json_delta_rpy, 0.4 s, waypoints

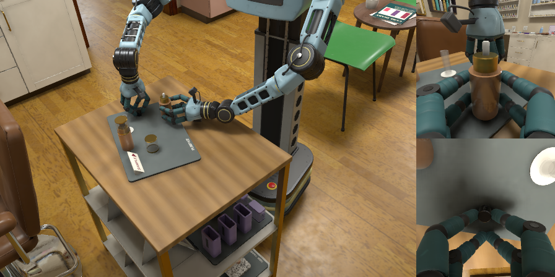R 524 -267 807, -3 -8 -100, 94 -34 0, 14, tips 18 -16 130, 19 14 130, -19 7 131, -19 -5 131. L 483 -148 830, 34 -94 -9, -94 -34 0, 35, tips 19 25 131, 19 -26 131, -19 -26 131, -19 25 131. Base. Camera 1267 643 1647, -59 -46 -66, -58 81 -5

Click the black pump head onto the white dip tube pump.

{"right": {"position": {"x": -1.1, "y": -0.1, "z": 6.6}, "grip": 0.00, "thumb": {"thumb_x": 0.0, "thumb_y": 22.0, "thumb_z": -11.9}, "index": {"index_x": 0.0, "index_y": -32.9, "index_z": -20.3}, "middle": {"middle_x": 0.0, "middle_y": -33.8, "middle_z": -25.1}, "ring": {"ring_x": 0.0, "ring_y": 33.7, "ring_z": -26.0}}, "left": {"position": {"x": -0.1, "y": 0.0, "z": 0.2}, "grip": 0.18, "thumb": {"thumb_x": 0.0, "thumb_y": -20.3, "thumb_z": -6.4}, "index": {"index_x": 0.0, "index_y": 33.0, "index_z": -14.7}, "middle": {"middle_x": 0.0, "middle_y": 32.3, "middle_z": -13.3}, "ring": {"ring_x": 0.0, "ring_y": -31.2, "ring_z": -13.5}}}
